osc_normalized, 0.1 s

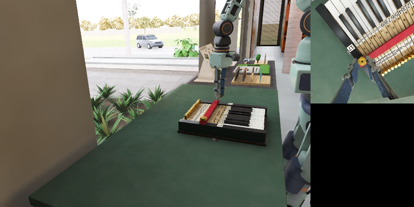R 376 -3 96, 1 1 -100, 35 94 1, 23. Base. Camera 191 1038 405, 42 -85 -32, -90 -43 -5

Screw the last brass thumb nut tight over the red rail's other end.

[0.011, -0.007, 0.000, 0.000, 0.000, 0.000, 1.00, 0.000, 0.000, 0.000]
